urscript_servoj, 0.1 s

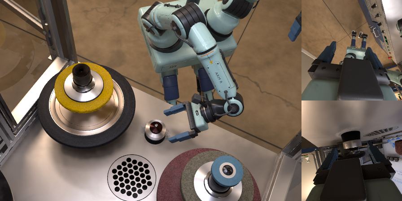R joints -29 35 -17 93 -62 92 -40, 361 -272 60, -15 -85 -50, 98 -18 1, 94. L joints -28 8 4 58 -25 115 19, 297 174 333, 0 0 -100, 0 -100 0, 94. Torso joints 244. Camera 851 -573 1160, -47 21 -86, 31 95 6
servoj([-0.4977, 0.6031, -0.2953, 1.6227, -1.0873, 1.6109, -0.6918]) # right
rq_move(0) # right
servoj([-0.4833, 0.1371, 0.0698, 1.0040, -0.4372, 1.9989, 0.3382]) # left
rq_move(0) # left
set_torso([0.244])

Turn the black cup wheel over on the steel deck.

servoj([-0.4912, 0.6004, -0.2967, 1.6298, -1.0919, 1.5999, -0.6963]) # right
